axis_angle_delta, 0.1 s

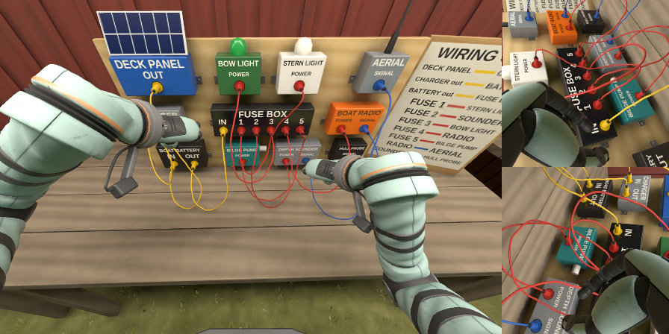R 464 -168 234, 60 -33 -73, 49 87 0, 12, tips 12 22 104, 13 57 105, 5 36 62. L 462 139 333, 60 32 -73, -48 88 0, 12, tips 13 -22 104, 13 -57 106, 5 -36 62. Base. Head 0 36. Camera 154 0 560, 72 0 -70, 0 -100 0

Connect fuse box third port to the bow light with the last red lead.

right position: 0.0 -2.8 -1.8; rotation: -0.15 0.01 -0.99 3.5; gripper: 1.2; thumb: 0.0 0.0 0.0; index: 0.0 0.0 0.0; middle: 0.0 0.0 0.0
left position: 0.1 3.4 -4.0; rotation: 0.14 0.01 0.99 3.5; gripper: 1.2; thumb: 0.0 0.0 0.0; index: 0.0 0.0 -0.1; middle: 0.0 0.0 0.0
head: -0.1 -0.1
